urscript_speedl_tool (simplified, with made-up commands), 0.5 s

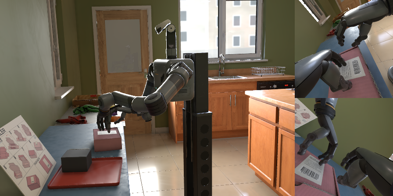R -235 422 1764, -65 76 6, -76 -65 -1, 30, tips 17 23 124, 26 70 125, 6 70 124, -15 70 121. L -260 452 1662, 7 100 3, 45 0 -89, 54, tips 17 -14 124, 26 -79 125, 6 -90 127, -15 -79 121. Base. Camera 1351, -1 16 99, 100 4 0

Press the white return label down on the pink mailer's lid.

right: speedl(in_tool([-0.160, 0.132, 0.100, 0.01, 0.01, 0.07]), a=5)
right: rq_move(175)
right: set_thumb([0.000, 0.000, 0.000])
right: set_index([0.000, 0.000, 0.000])
right: set_middle([0.000, 0.000, 0.000])
right: set_ring([0.000, 0.000, 0.000])
left: speedl(in_tool([0.024, 0.007, 0.026, 0.00, 0.00, 0.00]), a=5)
left: rq_move(124)
left: set_thumb([0.000, 0.000, 0.000])
left: set_index([0.000, 0.000, 0.000])
left: set_middle([0.000, 0.015, -0.002])
left: set_ring([0.000, 0.000, 0.000])
set_base([0.000, 0.000, 0.000])
